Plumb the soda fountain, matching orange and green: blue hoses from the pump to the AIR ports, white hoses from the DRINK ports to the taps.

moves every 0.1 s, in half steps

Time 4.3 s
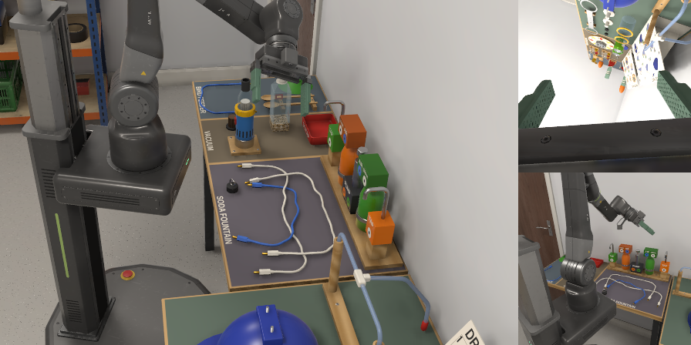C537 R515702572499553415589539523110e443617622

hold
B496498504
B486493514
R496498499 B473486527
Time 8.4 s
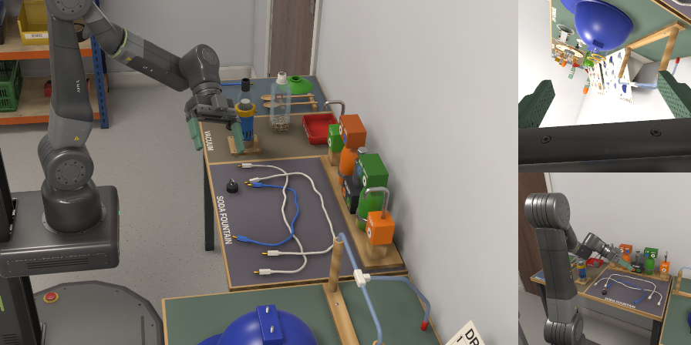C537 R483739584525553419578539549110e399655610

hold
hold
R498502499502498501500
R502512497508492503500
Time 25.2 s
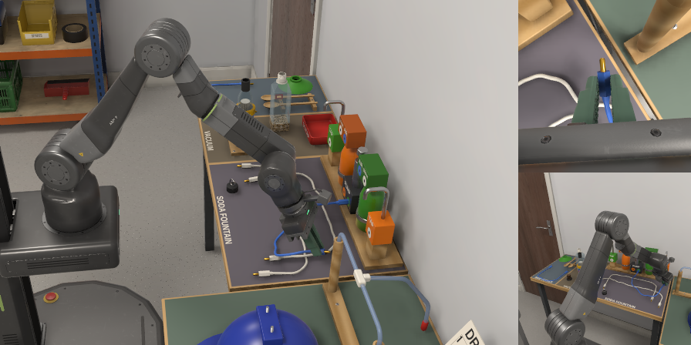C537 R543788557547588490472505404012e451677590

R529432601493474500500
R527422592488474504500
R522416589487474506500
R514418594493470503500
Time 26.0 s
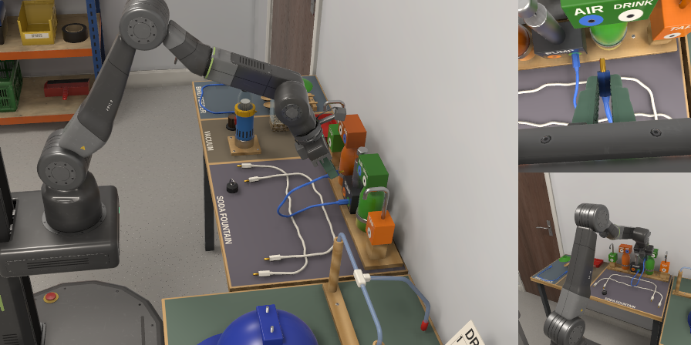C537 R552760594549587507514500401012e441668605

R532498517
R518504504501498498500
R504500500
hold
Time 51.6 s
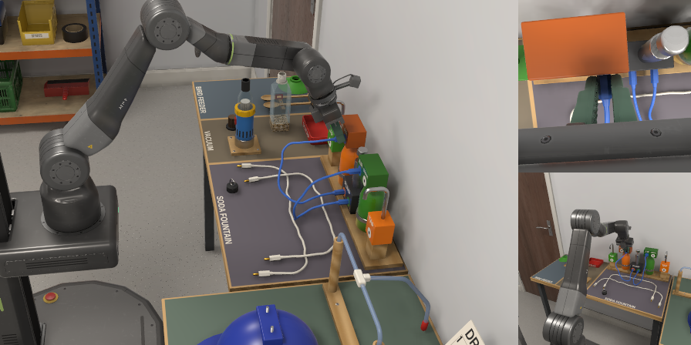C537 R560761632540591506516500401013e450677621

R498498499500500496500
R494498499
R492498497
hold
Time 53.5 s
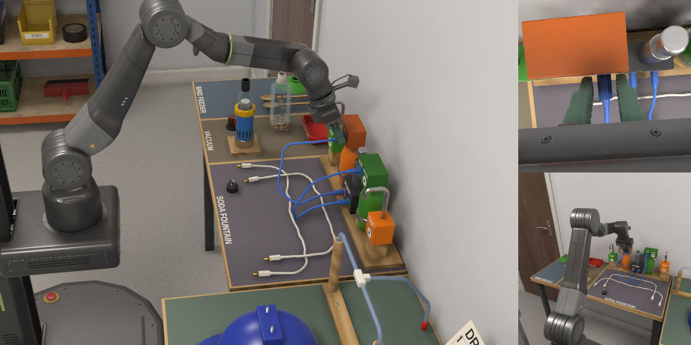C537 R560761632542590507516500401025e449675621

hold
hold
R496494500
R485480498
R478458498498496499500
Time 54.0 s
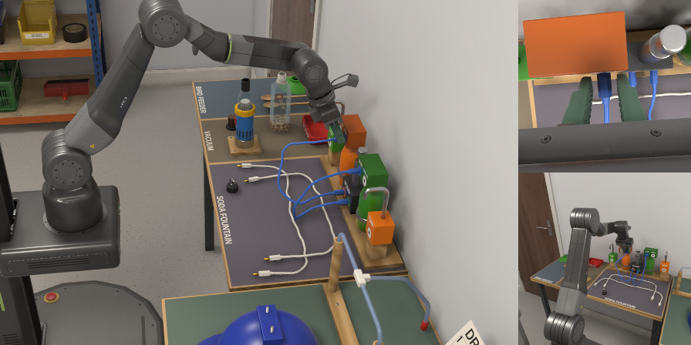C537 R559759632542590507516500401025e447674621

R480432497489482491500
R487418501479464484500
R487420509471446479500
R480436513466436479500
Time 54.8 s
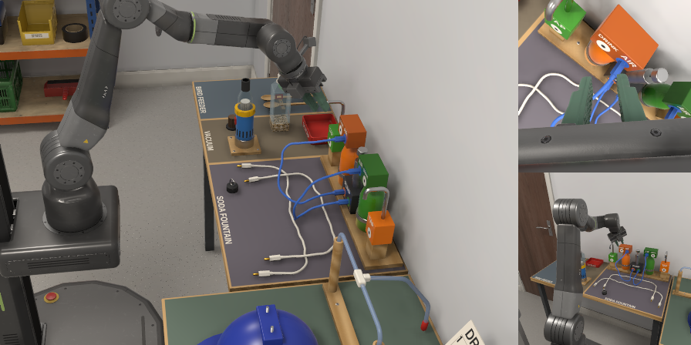C537 R543742638554583512575459448025e426662618

R403550534471424494500
R407554531470424495500
R415556527467424496500
R425556522465426499500
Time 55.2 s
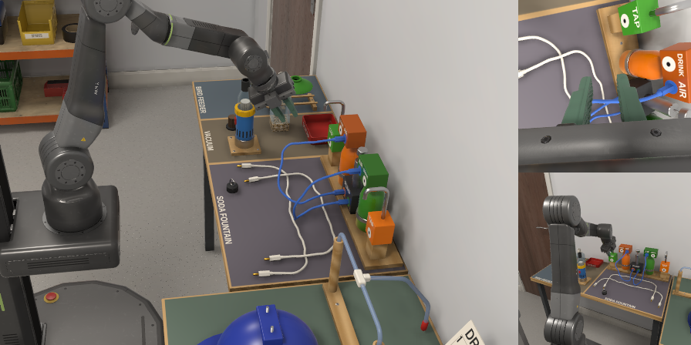C537 R524754645548585522587450506025e417659617

R436556512464426501500
R446556506464426505500
R454554502464428508500
R462552497466428512503
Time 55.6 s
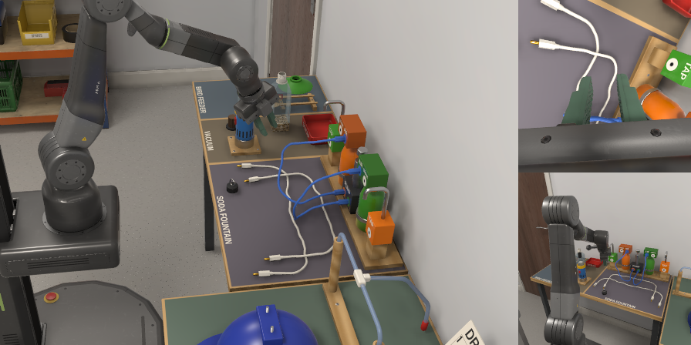C537 R512766647533592520569462561025e418659619

R469552493467426515500
R476552490468426518500
R479550489470426521500
R479546489475428525500
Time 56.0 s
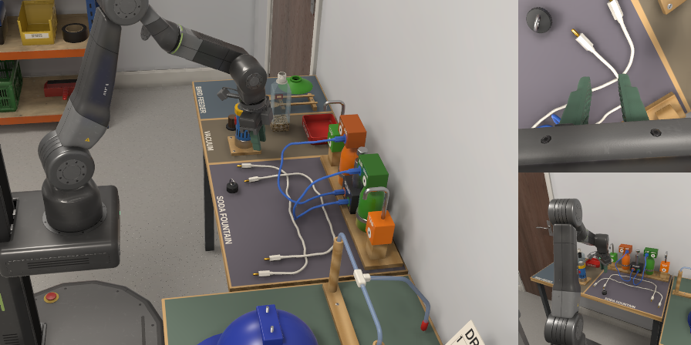C537 R507777645512599510528487595028e427664623

R480544487481430523500
R481538488486438522500
R486528492491456518500
R492516495495474511500
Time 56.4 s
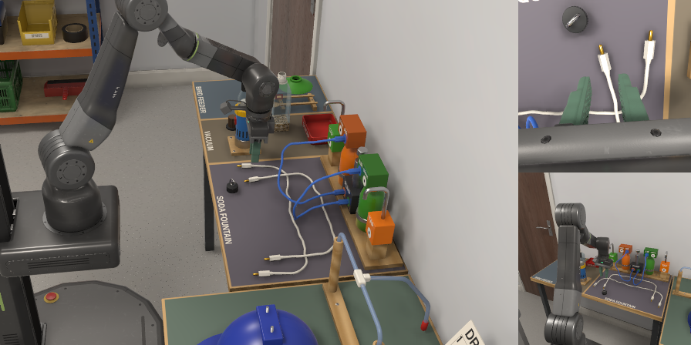C537 R503786643494600500486500599028e436669628

R495506497498488503500
hold
R498498499500500500500
hold
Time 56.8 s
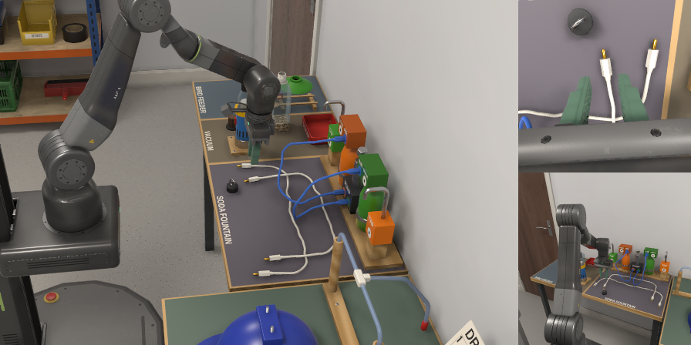C537 R503787643492600498480500598028e437670628

hold
R500508500499500509500
R500518500496500521500
R502536501492500540500
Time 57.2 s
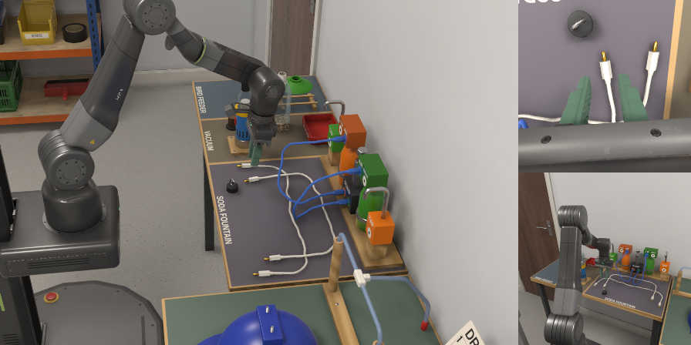C537 R503788643484599497480500598028e441672630

R502548501489500552500
R502554501490500553500
R500552500492500542500
R498544499495500523500
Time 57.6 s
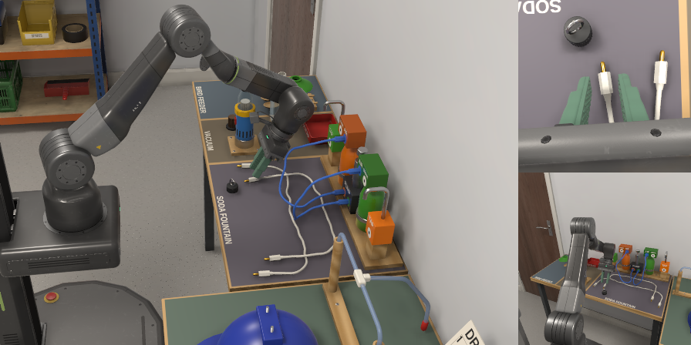C537 R504799643451587490480500598028e461690636

R498534499499500509472
R498516499
hold
hold
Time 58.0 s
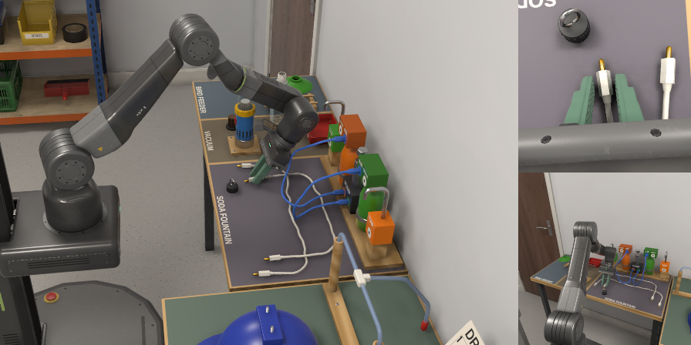C537 R504804643448585490480500598015e464694637

R498500499
hold
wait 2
R500480500499500497500
R501460506499504494500
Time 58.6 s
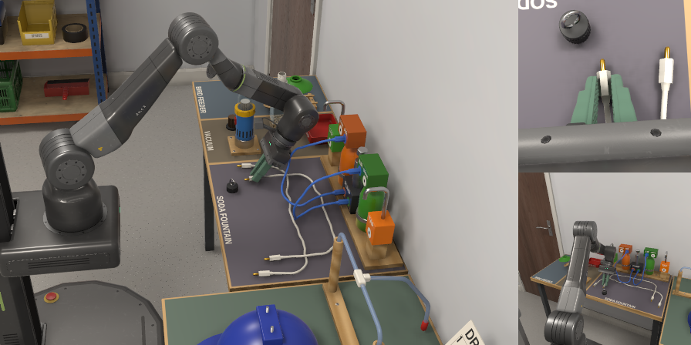C537 R504802643449585490481500598013e464694637

R506454525498524480500
R514462546497544463500
R519468559499558452500
R522474566503566450500
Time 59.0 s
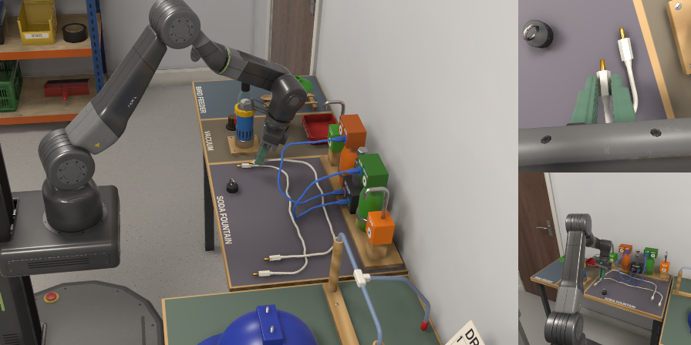C537 R507794654472596502515502599013e453683635

R526478564508570453500
R529478556512574458500
R532476544515578465500
R536476530515580472500
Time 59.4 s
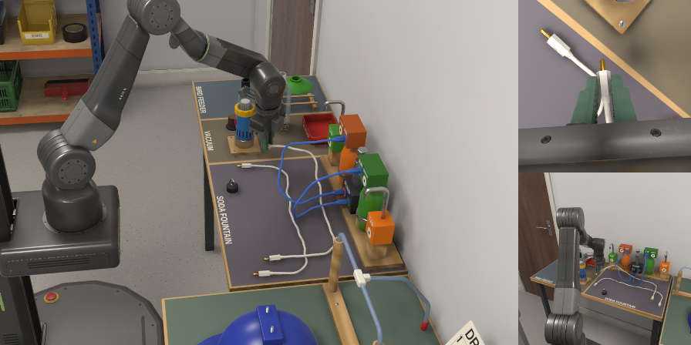C537 R514789665506598516563483575013e441674635

R540476516516580479500
R545478500517582485500
R546480484517584492500
R547480470517584496500
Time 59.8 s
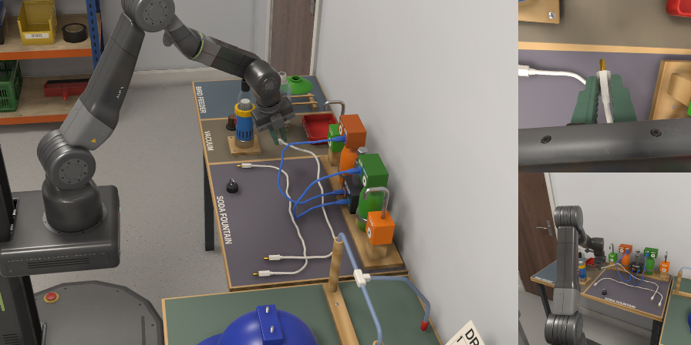C537 R523785664526595518593470523013e438672633

R547476463515584498500
R546472460518584497500
R541466457522584495500
R538460455525582494500
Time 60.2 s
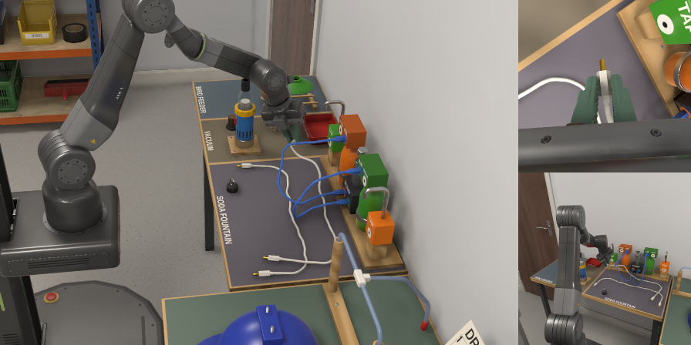C537 R533779656537592512587469462013e439671631

R531452454529580492500
R527446453532578490500
R524438451538578488500
R521436452540574489500
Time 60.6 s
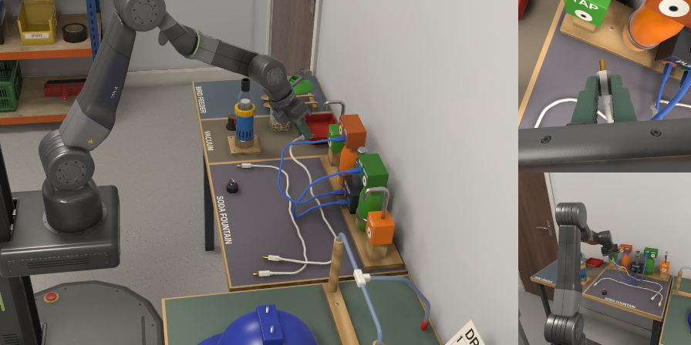C537 R539767646550586509548481415013e435667625

R527444458537568490500
R534456469534558491500
R538476484523538493500
R534494498513518499500
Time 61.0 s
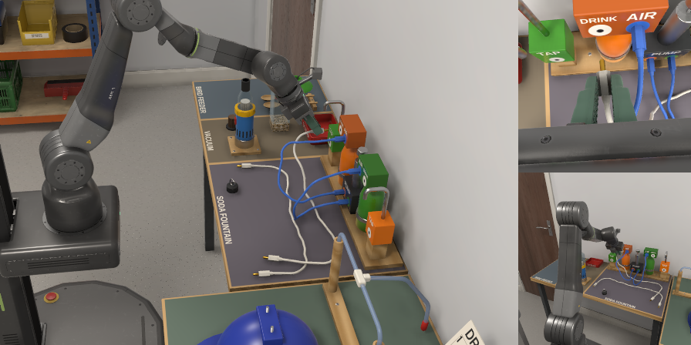C537 R547760640557582508515499401013e433666622

R521504504
hold
hold
hold
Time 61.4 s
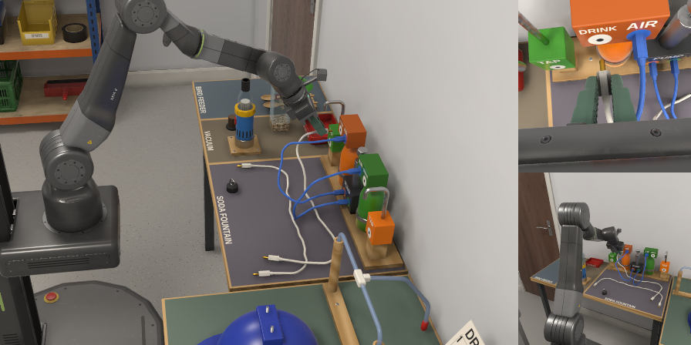C537 R548761641557582508514500401013e436668623

R509496501500502500500
R518496502500504500500
R520498503
R518498502
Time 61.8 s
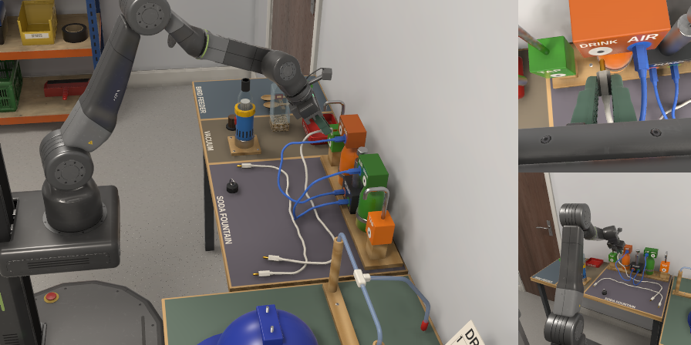C537 R552760641557582507512500401013e438669624

R513498501
R513496501
R513498501
R515498502498500499500
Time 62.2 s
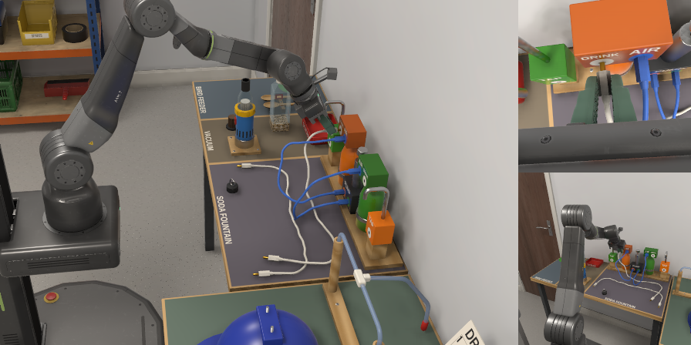C537 R555760642557582507512500401013e440670624

R522496502500500496500
R528496504501500494500
R533494504500500493500
R539494506
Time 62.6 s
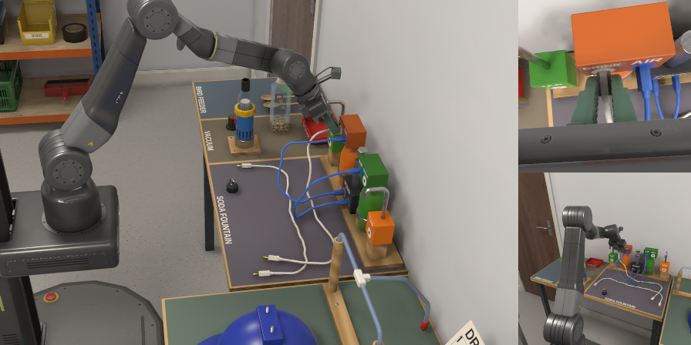C537 R557760642556583506512499401014e443672625

R533496504
hold
R514496500503500492500
R501496498503500495500
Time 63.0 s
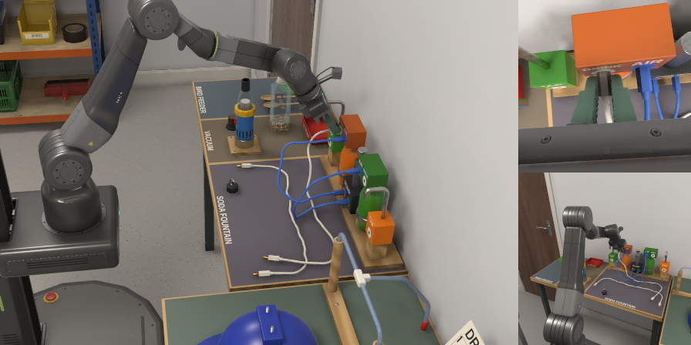C537 R557760642556582507513500401013e443672625

R495498497
R494496499499502497500
R495496497
hold
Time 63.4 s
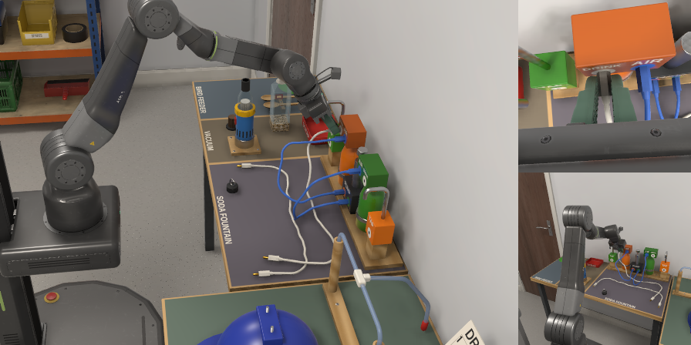C537 R557760642557582507512500401013e442671625

R495496497
hold
R497498498
R497498498500500500500
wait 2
R497498498500500500512
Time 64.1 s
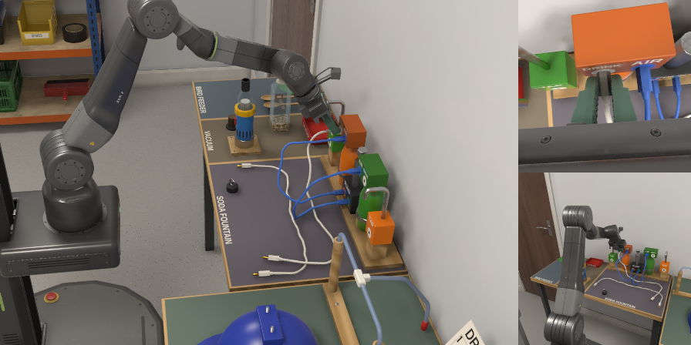C537 R557760642557582507512500401013e442672625

hold
hold
hold
R496496500
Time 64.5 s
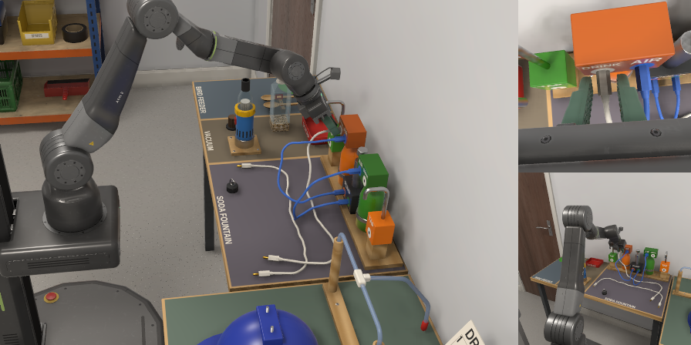C537 R557760642557582507512500401025e442671625

R487484499
R476466497502502501500
R475440494512516500500
R485422493523534500500
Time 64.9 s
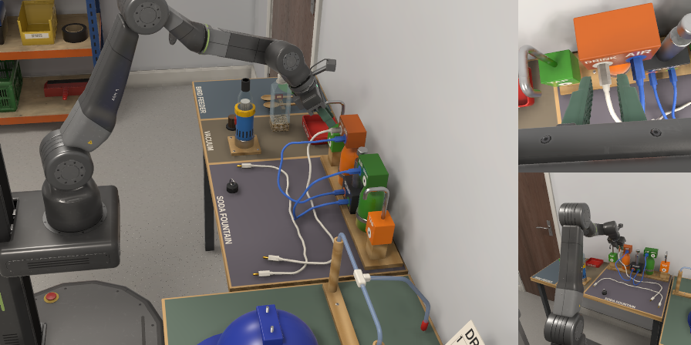C537 R553751642558581507504506400025e437668623

R494416487534552502500
R495424478543562503500
R483450456543570503500
R467474432540572504500
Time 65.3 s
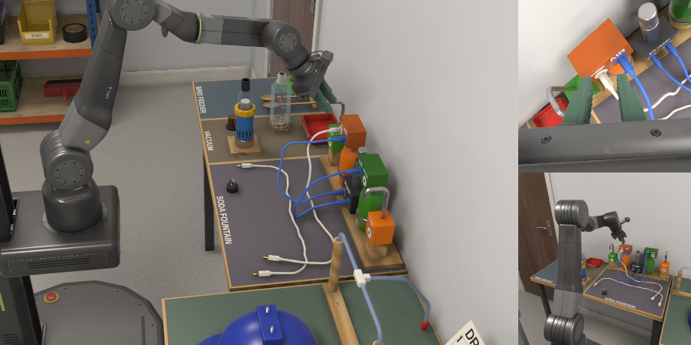C537 R551738635558581503459533415025e430664620

R452496415538574503500
R441510402537576502500
R435524396535576501500
R433532392535576501500
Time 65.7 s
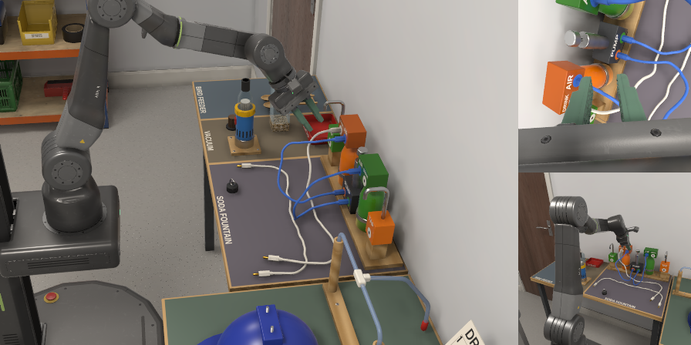C537 R539741614557582494423550461025e421660613

R435538396534576502500
R440544401536576503500
R447552408535576508500
R453556414536574511500
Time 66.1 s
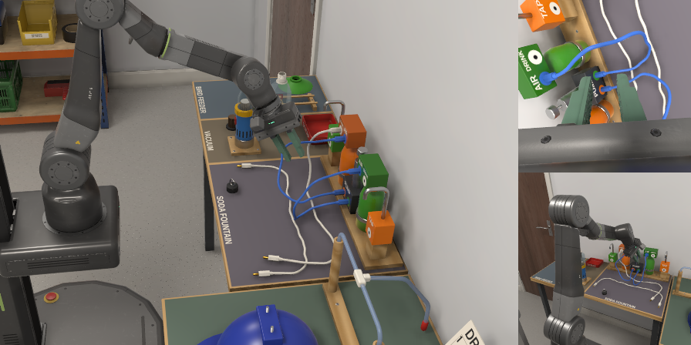C537 R527752593547587487416549521025e417658608

R460562421535574515500
R465566428535574520503
R472572435532574525500
R476574440530572528500
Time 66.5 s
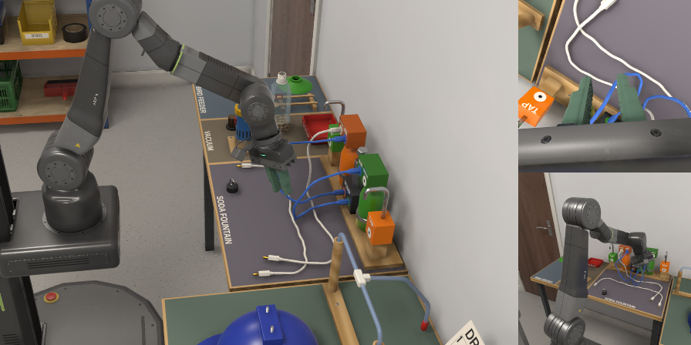C537 R520767578526596489437525573025e426661603

R478574444526572530500
R477572446520572532500
R481566451514566530500
R483556459509556527500
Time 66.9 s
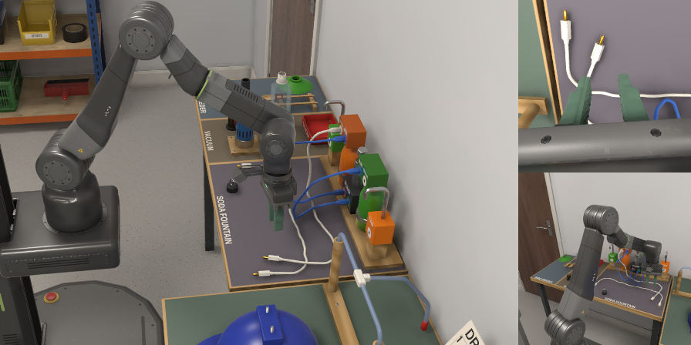C537 R516782567500600497478503597028e442670596

R488538471506540520500
R490522482501526513500
R494508491500512504500
R497502498
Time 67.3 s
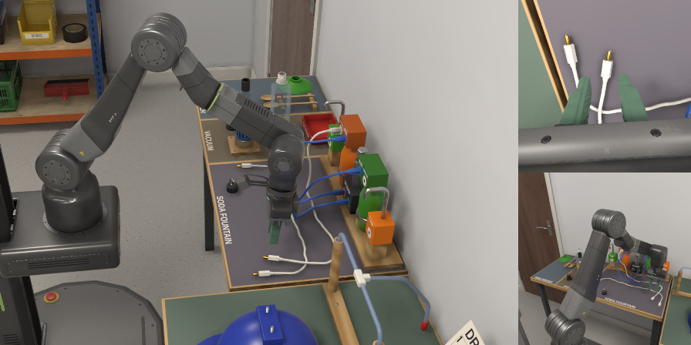C537 R514786563492600499495500600028e449675593

R499498502500500500500
hold
hold
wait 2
R499504502499500513500
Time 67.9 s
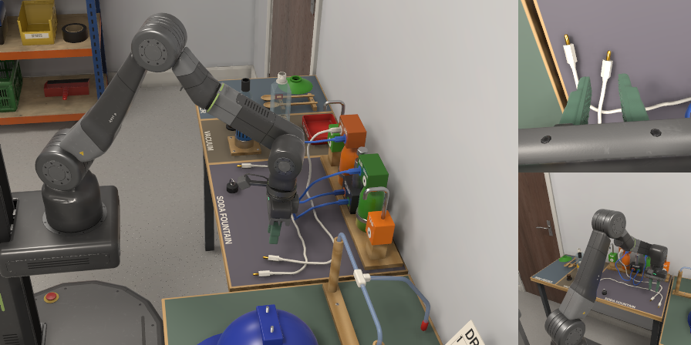C537 R515786563491600499494500600028e449675593

R499512502497500531504
R503528502498500553500
R505538503496498566500
R505554503498498553500
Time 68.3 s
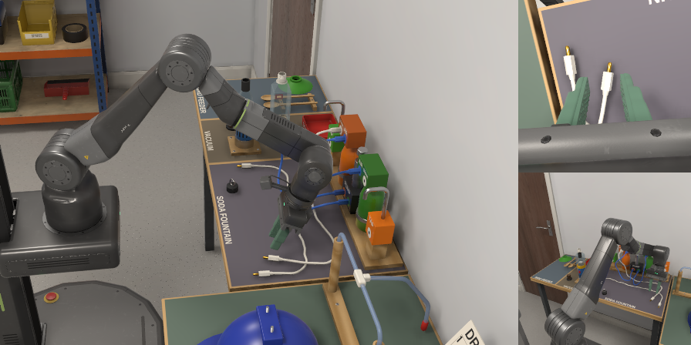C537 R515792563458591497494500600032e466690592

R501560503497500531500
R497554501499500513500
R499542502500500504468
R499522502
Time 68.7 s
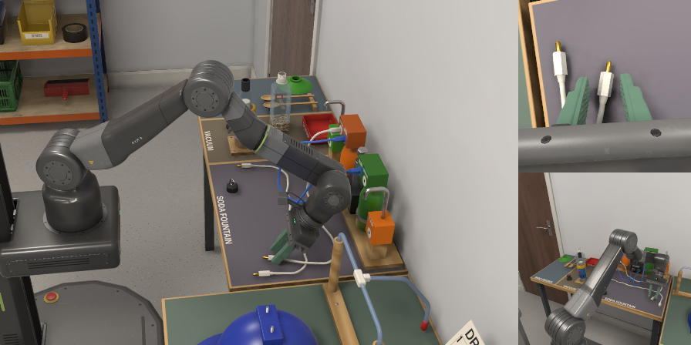C537 R516803563445584496494500600032e476702592

R497506501
hold
hold
hold
hold
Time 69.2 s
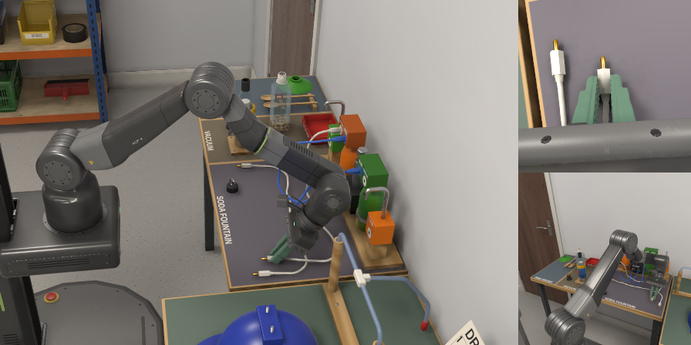C537 R516804563445584496494500600012e476703592

hold
R499480502501500498500
R500462500503496495500
R504456490512478481500
R509464482518460467500
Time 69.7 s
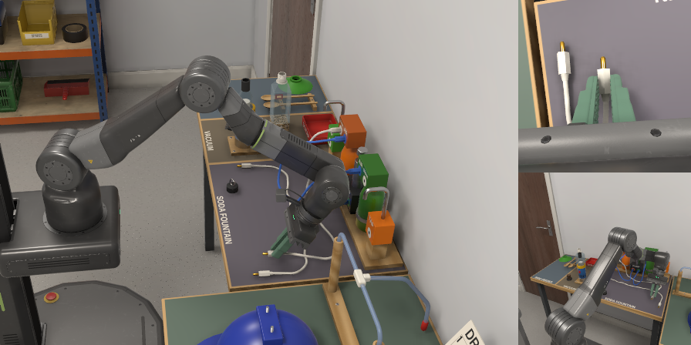C537 R517798563451587496487497599012e472697592

R513474475520446456500
R516484475521438452500
R518488476515434453500
R521488478510434454500
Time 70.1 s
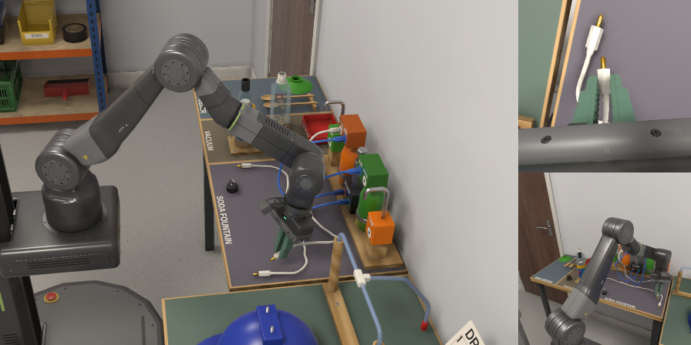C537 R520795557484599496445495583012e460684590

R526486485505430458500
R530484490500426462500
R535484496497424467500
R538484503492424471500
